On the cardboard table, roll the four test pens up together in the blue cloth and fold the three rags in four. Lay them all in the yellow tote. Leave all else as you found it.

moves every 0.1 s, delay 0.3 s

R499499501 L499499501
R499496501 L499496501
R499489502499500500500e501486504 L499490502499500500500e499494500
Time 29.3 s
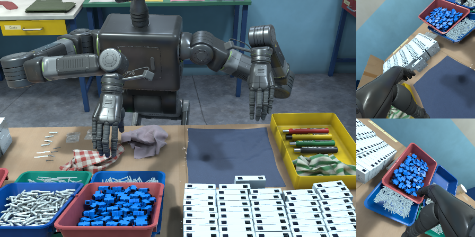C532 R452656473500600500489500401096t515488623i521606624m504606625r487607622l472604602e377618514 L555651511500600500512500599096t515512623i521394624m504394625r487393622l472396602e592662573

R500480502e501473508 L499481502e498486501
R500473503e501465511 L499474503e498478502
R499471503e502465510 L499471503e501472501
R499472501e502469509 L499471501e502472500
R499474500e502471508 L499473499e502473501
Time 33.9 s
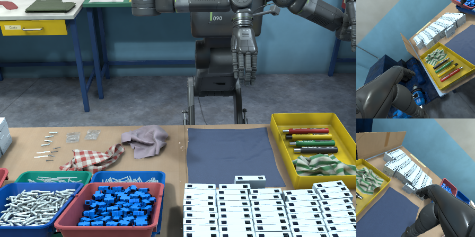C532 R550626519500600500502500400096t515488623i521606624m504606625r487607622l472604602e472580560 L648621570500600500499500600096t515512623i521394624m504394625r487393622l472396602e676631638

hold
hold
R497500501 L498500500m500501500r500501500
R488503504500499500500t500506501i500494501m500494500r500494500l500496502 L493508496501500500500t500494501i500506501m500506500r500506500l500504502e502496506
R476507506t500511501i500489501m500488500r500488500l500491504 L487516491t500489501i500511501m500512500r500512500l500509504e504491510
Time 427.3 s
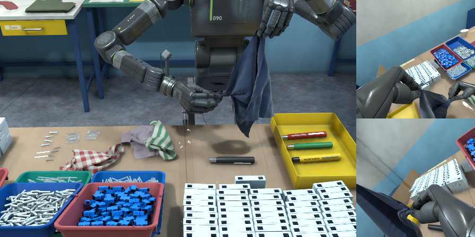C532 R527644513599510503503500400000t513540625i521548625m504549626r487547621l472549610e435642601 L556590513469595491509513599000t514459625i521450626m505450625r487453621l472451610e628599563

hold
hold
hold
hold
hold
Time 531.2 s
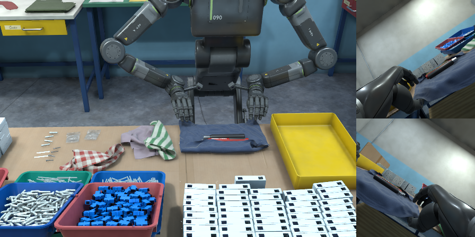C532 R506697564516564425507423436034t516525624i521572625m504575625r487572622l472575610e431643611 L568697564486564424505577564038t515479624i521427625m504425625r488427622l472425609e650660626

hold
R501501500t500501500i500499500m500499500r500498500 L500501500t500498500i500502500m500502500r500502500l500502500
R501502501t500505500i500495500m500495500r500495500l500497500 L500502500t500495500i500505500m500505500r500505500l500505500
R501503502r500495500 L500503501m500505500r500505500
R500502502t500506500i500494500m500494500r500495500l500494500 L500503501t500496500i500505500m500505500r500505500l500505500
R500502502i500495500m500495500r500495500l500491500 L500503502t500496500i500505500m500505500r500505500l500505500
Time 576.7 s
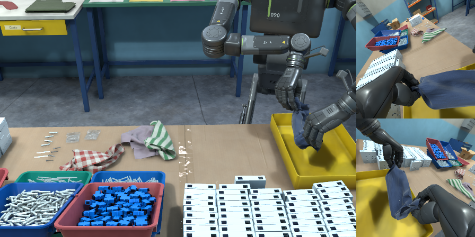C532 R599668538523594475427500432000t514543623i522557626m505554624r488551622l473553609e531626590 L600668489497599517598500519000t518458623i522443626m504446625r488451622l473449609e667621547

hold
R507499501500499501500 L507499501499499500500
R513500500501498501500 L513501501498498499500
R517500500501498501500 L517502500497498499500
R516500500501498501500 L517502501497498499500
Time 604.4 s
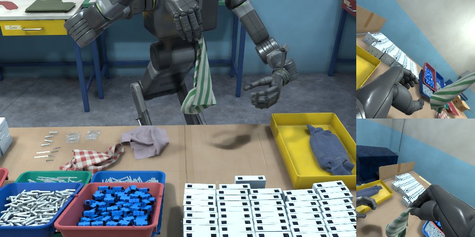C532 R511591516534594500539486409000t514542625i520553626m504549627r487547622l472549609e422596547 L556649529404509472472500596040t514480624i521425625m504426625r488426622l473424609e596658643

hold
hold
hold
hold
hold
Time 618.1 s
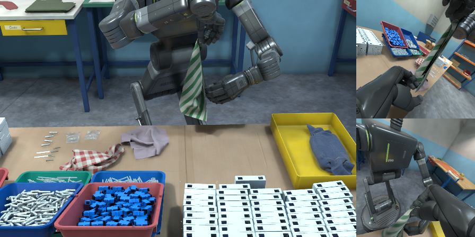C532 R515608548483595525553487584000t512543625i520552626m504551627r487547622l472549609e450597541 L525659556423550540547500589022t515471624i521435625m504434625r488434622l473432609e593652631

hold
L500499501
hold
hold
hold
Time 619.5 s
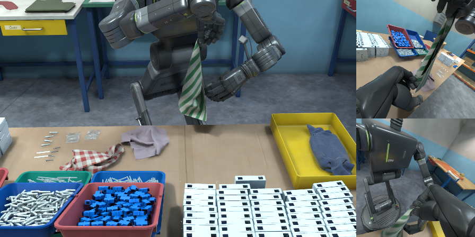C532 R515608548483595525553487584000t512543625i520552626m504551627r487547622l472549609e450597541 L523658556422555529535500594022t515471624i521435625m504434625r488434622l473432609e597653635

L497499504500489502500
L496499504500490502500
L495499503501490501500
L494499502501491501500
L493499502500492501500
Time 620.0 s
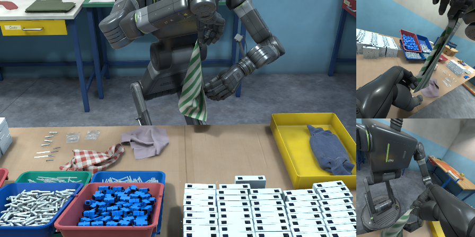C532 R515608548483595525553487584000t512543625i520552626m504551627r487547622l472549609e450597541 L522658557416552513516500599022t515471624i521435625m504434625r488434622l473432609e598657643

L493499503500492501500
L494499503500492501500
L494498503500491502500
L494498503500492502500
L495499502500495501500
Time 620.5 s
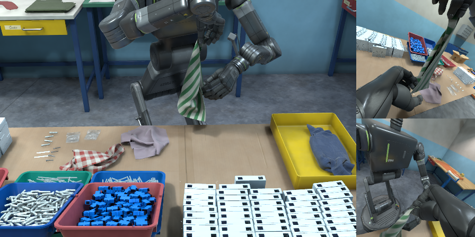C532 R515608547483595525553487584000t512543625i520552626m504551627r487547622l472549609e450597541 L518658558414551501501499600022t515471624i521435625m504434625r488434622l473432609e595660647

L498499501
hold
hold
hold
hold
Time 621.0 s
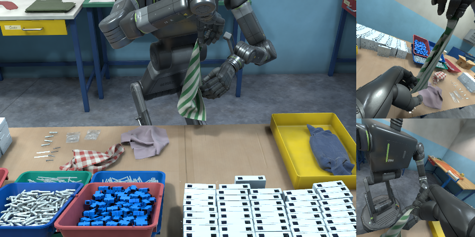C532 R515608547483595525553487584000t512543625i520552626m504551627r487547622l472549609e450597541 L517658558413550494493499600022t515471624i521435625m504434625r488434622l473432609e592663649

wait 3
L498498501499500500500
L497498500t500497500i500502500m500503500r500503500l500503500
L497498499t500495500i500504500m500505500r500505500l500505500
L498498498m500505500r500506500l500505500
L499498497t500496500i500504500m500505500r500506500l500505500
L500499496t500496500i500504500m500505500r500506500l500505500
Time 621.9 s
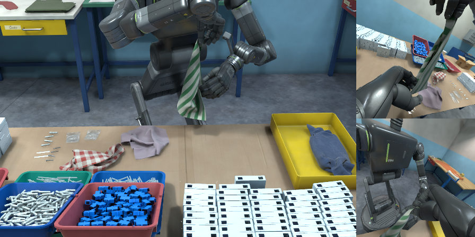C532 R515608548483595525553487584000t512543625i520552626m504551627r487547622l472549609e450597541 L516658557413550494493500600017t515469624i521436625m504437626r488437622l473434609e592663649

L501499496t500496500i500504500m500506500r500506500l500505500
L501499497t500496500i500504500m500506500r500506500l500505500
L500499498t500496500i500504500m500506500r500506500l500505500
L500499500t500496500i500504500m500506500r500506499l500506500
Lt500495500i500505500m500506499r500505499l500506500
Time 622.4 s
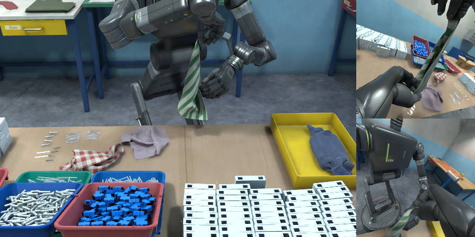C532 R515608547483595525553487584000t512543625i520552626m504551627r487547622l472549609e450597541 L516658555413550494493500600004t515463624i521442625m504445626r488446622l472442609e591663647

Lt500495500i500505500l500505500
Lt500493499i500506499m500504499
Lt500493499i500507498
Lt500493498i499504499
Lt501486495i499507497m501505497
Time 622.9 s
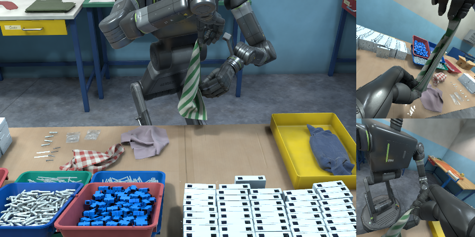C532 R515608548483595525553487584000t512543625i520552626m504551627r487547622l472549609e450597541 L516658555413550494493500600000t515460626i522447626m503450626r488453621l472450610e591663647

Lt502480492i498511496m501507496
Lt503478491i499512495
hold
hold
Lt502480492i498511496
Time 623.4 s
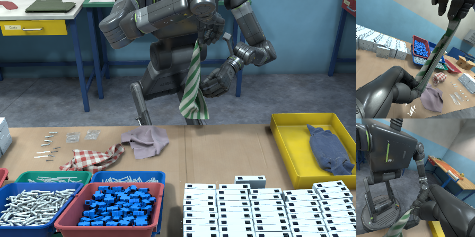C532 R515608548483595525553487584000t512543625i520552626m504551627r487547622l472549609e450597541 L516658555413550494493500600000t514459625i521448626m503451626r488453621l472451609e591663647

hold
hold
hold
hold
hold
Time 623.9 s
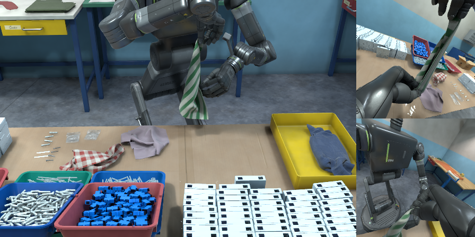C532 R515608548483595525553487584000t512543625i520552626m504551627r487547622l472549609e450597541 L516658555413550494493500600000t515458625i522448626m503451626r488453621l472451609e591663647

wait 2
R500499501 L500499501500499499500
R500499496499504500500 L500497503500496497500
R499500490499509500500 L501494505501493494500
R499500487499512499500 L501492507502491493500
R499501487499512499500 L501492507502490493500
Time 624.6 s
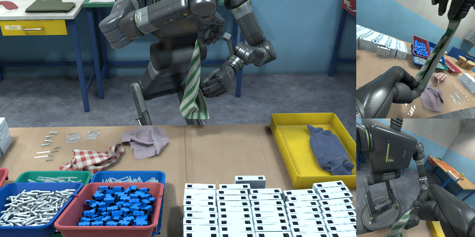C532 R515608547483595525553487584000t512543625i520552626m504551627r487547622l472549609e450597541 L516658555414550493492500600000t515458625i522448626m503451626r488453621l472451609e591663647

R499500488499512499500 L501492506502490493500
R499500488499512499500 L502492506502491493500
R500500487499512499500 L502493506502491493500
R500501487499512499500 L501493506502491493500
R500501488498512499500e488496501 L501493506502491493500
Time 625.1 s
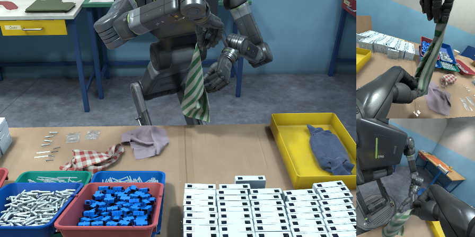C532 R515609540490596527571488570000t512543625i520552626m504551627r487547622l472549609e444597541 L517654557424562481475499597000t515458625i522448626m503452626r488453621l472451609e586665647

R500501489499512500500e489496501 L501491506502491493500
R500501490498511500500 L501491506502491493500e499494485
R501504490498511500500 L500490506503491493500e504489479
R501504490498511500500 L501490506504491494500e499490478
R502505491499510500500 L500490506504491494500e491493478
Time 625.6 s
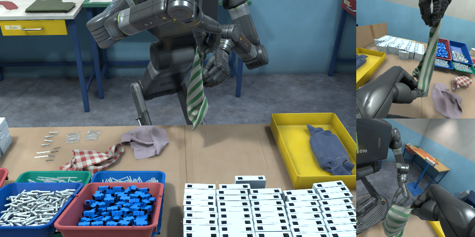C532 R515610534496596527583488555000t513543625i520552626m504550627r487547622l472549609e439596542 L518652559435570472461500592000t515458625i522448626m503452625r488453621l472451609e582665642

R502505492498510500500 L499490506504491494500e493490476
R501505492498510500500 L499489506504491494500e497485472
R501504492498511500500 L499490505504491494500e494485473
R502505492498511500500 L499490505505490494500e487488476
R502504492498510500500 L499490505505491494500e487486476
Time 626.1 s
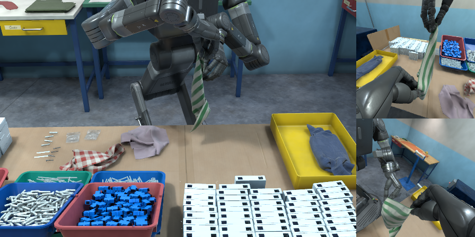C532 R516613527501597524592490538000t513543625i520552626m504550627r487547622l472549609e435597543 L519647562449580467445499583000t515458625i522448626m503452625r488453621l472451609e581659630

R502505492498510500500 L497489505504492494500e507467466
R502505494499509501500 L495490504503494495500e532437455
R502504496499507501500 L501492503503494496500e543416456
R502503497499505500500 L505496503503494497500e528431470
R502503498499505500500 L504495503504494497500e511450479
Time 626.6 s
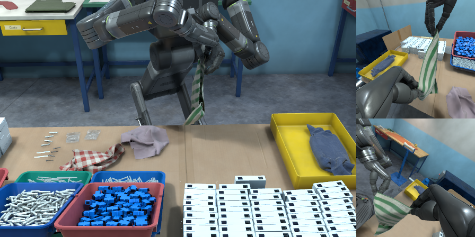C532 R516616523504598521597491522000t513543625i520552626m504550627r487547622l472549609e431598544 L518643563462586466433500575000t515458625i522448626m503452625r488453621l472451609e582644613

R502505498499507500500 L500492504505494497500e501448479
R503507497498509501500 L499488503506492496500e496440478
R504510496498509501500 L500487502506491496500e492440482
R504509497498509501500 L500487502507491496500e489449487
R504510497498510501500 L501487503507491496500e488454491
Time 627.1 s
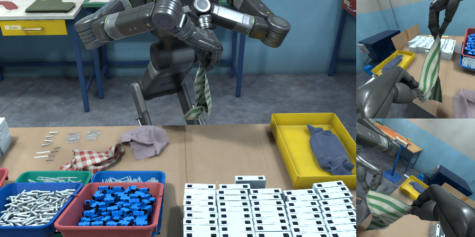C532 R517619520506598519599492511000t514543625i520552626m504549627r487547622l472549609e429599544 L519640564471590467425500567000t515458625i522448626m503452625r488453621l472451609e589612600

R504510497498510501500 L500487503507491496500e484460492
R504510497499509500500 L500487502506491496500e486462495
R504511497499509501500 L500488502506491496500e483467496
R504509497498510501500 L500486502506491496500e485469498
R504510498498509501500 L500489502506491496500e484474498
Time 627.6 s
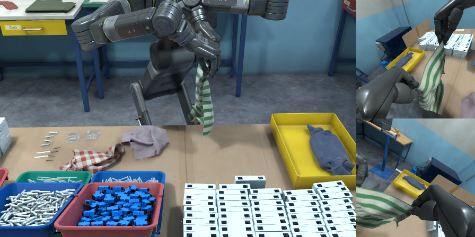C532 R519625518507599515600494493000t514543625i520552626m504549627r487547622l472549609e427601545 L519634565484596475414499552000t515458625i522448626m503453625r488453621l472451609e582589595

R503504499499505500500 L500491502e489482500
L501497502501498499500
hold
hold
hold
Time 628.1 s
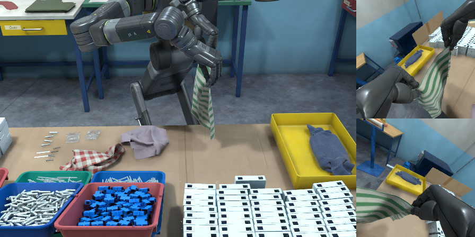C532 R521629516508599513598495482000t514543625i520553626m504549627r487547622l472549609e426601546 L519629565492598480409501542000t515458625i522448626m503453625r488453621l472451609e577578595

hold
hold
hold
hold
hold
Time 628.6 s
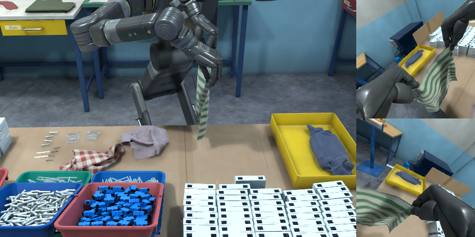C532 R521629516508599512598495482000t514543625i520553626m504549627r487547622l472549609e426601546 L520629565492598481409501541000t515458625i522448626m503453625r488453621l472451609e577578595

hold
hold
hold
hold
hold
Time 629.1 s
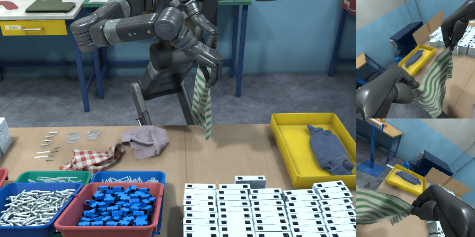C532 R521629516508599512598495482000t514543625i520553626m504549627r487547622l472549609e426601546 L520629565492598481409501541000t515458625i522448626m503453625r488453621l472451609e577578595

hold
hold
hold
hold
hold
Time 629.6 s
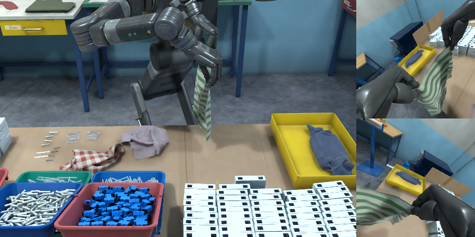C532 R521629516508599512598495482000t514543625i520553626m504549627r487547622l472549609e426601546 L520629565492598481409501541000t515458625i522448626m503453625r488453621l472451609e577578595

hold
hold
hold
hold
hold
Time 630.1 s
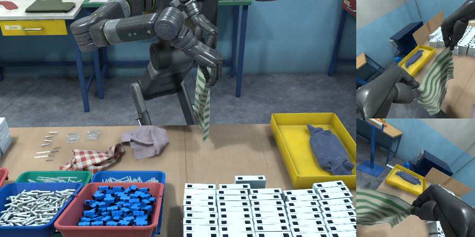C532 R521629516508599512598495482000t514543625i520553626m504549627r487547622l472549609e426601546 L520629565492598481409501541000t515458625i522448626m503453625r488453621l472451609e577578595

hold
hold
hold
hold
hold
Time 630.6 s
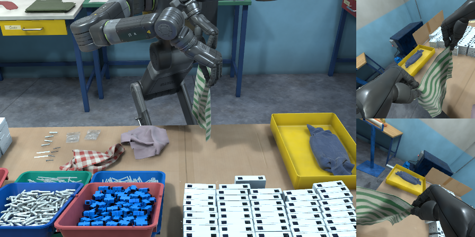C532 R521629516508599512598495482000t514543625i520553626m504549627r487547622l472549609e426601546 L520629565492598481409501541000t515458625i522448626m503453625r488453621l472451609e577578595

hold
hold
hold
hold
hold
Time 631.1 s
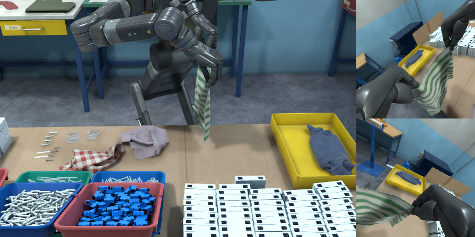C532 R521629516508599512598495482000t514543625i520553626m504549627r487547622l472549609e426601546 L520629565492598481409501541000t515458625i522448626m503453625r488453621l472451609e577578595

hold
hold
R501501500 L501503502500502500500e501497501
R502504499500501501500 L502507503500504499500e503494502
R502506499 L502510503500505499500e502494502
R502506499 L502509502499504499500e502494502
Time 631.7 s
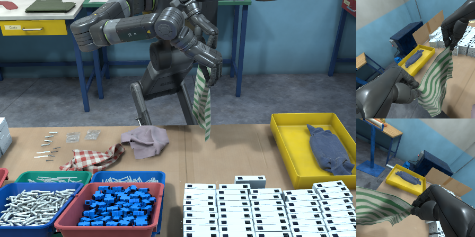C532 R521629516508599512598495482000t514543625i520553626m504549627r487547622l472549609e426601546 L520629565492598481409501542000t515458625i522448626m503453625r488453621l472451609e577578595

R501507498500500501500 L502509502499504499500
R502506498 L503509502499504499500
R503505499500500501500 L503509502500504500500
R505509501 L505511503
R506511501500500502500 L506512502500501501500
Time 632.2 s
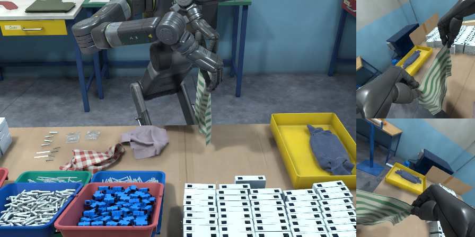C532 R521633514506599513598496481000t514543625i520553626m504549627r487547622l472549609e427603545 L520635566492598480413503549000t515458625i522448626m503453625r488453621l472451609e578576596

R507512501 L507513502501501501500
R508513501500501502500 L508513502
R509513502500500502500 L509513501501500501500
R510512502500500502500 L510513501501500502500
R511512501 L511513502
